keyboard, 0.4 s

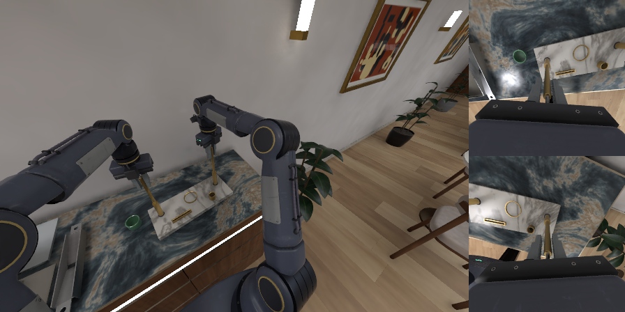R -103 451 548, 0 100 0, 57 0 82, 20. L -331 451 368, 0 100 0, 93 0 36, 20. Base. Camera 687, 0 65 76, 100 0 0

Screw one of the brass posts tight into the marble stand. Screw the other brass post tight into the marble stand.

R> d1 r1 q30 L> a1 r1 w1 q29
